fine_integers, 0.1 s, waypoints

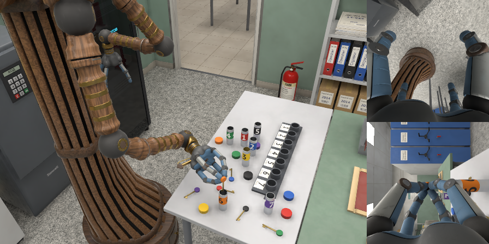R 536 -377 981, 50 -87 0, 61 36 -71, 7, tips 0 -14 175, 15 0 176, 0 13 176, -15 0 176. L -48 550 947, 0 0 -100, 38 93 0, 195, tips 0 110 179, 110 0 179, 0 -110 179, -110 0 179. Base. Camera 432 -1241 1937, -3 79 -61, 100 -1 -6
53634,-37729,98064,2339,17519,-13968,739,0,-1358,17535,1518,-1,17637,-5,1341,17557,-1486,39,17617,-4780,55032,94721,-6067,-30822,0,19540,0,10969,17886,10981,0,17880,0,-10981,17880,-10983,-1,17879,0,0,0

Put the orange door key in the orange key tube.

53634,-37729,95064,2375,17513,-14093,0,0,550,16228,-1629,7,15286,-5,-1501,15408,1662,47,15263,-4772,55051,94717,-6298,-30752,36,19540,0,10969,17886,10981,0,17880,0,-10982,17880,-10984,-1,17878,0,0,0
